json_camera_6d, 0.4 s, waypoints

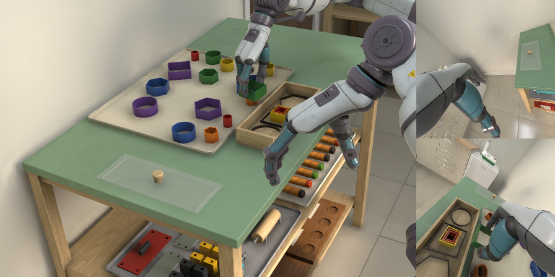R 124 -147 1572, 4 83 55, -64 45 -63, 32, tips 22 22 153, 22 93 154, 9 55 78. L 183 47 984, 6 84 55, 99 -12 8, 119, tips 22 14 152, 30 -130 154, 6 -130 154. Base. Camera 843, -6 -84 -54
{"right": {"position": [0.124, -0.147, 1.572], "rotation": [0.771, 0.326, -0.548, -0.636, 0.449, -0.628], "gripper": 0.032, "thumb": [0.022, 0.022, 0.153], "index": [0.022, 0.093, 0.154], "middle": [0.009, 0.055, 0.078]}, "left": {"position": [0.183, 0.047, 0.984], "rotation": [-0.133, -0.536, 0.834, 0.989, -0.124, 0.078], "gripper": 0.119, "thumb": [0.022, 0.014, 0.152], "index": [0.030, -0.130, 0.154], "middle": [0.006, -0.130, 0.154]}, "base": [0.000, 0.000, 0.000]}

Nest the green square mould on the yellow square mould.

{"right": {"position": [0.195, -0.119, 1.547], "rotation": [0.847, 0.252, -0.468, -0.529, 0.488, -0.694], "gripper": 0.017, "thumb": [0.023, 0.031, 0.152], "index": [0.023, 0.084, 0.153], "middle": [0.009, 0.055, 0.079]}, "left": {"position": [0.183, 0.047, 0.984], "rotation": [-0.133, -0.535, 0.834, 0.989, -0.124, 0.078], "gripper": 0.119, "thumb": [0.022, 0.014, 0.152], "index": [0.030, -0.130, 0.154], "middle": [0.006, -0.130, 0.154]}, "base": [0.000, 0.000, 0.000]}
